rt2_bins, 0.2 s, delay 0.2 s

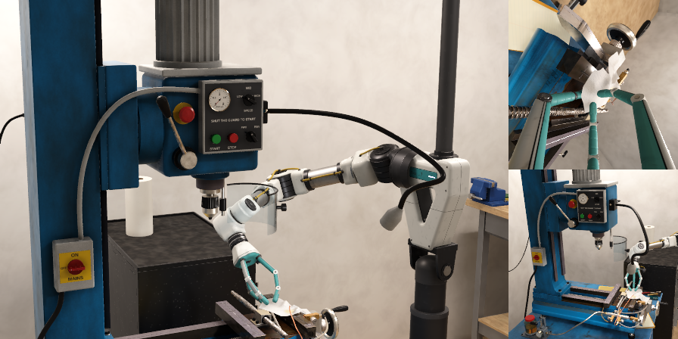R 551 -111 1018, -4 76 -65, -3 65 76, 20, tips 0 -18 199, 14 8 199, -14 8 199. Base. Camera 1734 1716 1847, -52 -83 -19, -85 52 1

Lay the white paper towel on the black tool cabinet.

0 128 128 128 128 128 128 236 128 127 129 130 130 129 126 130 129 128 128 128
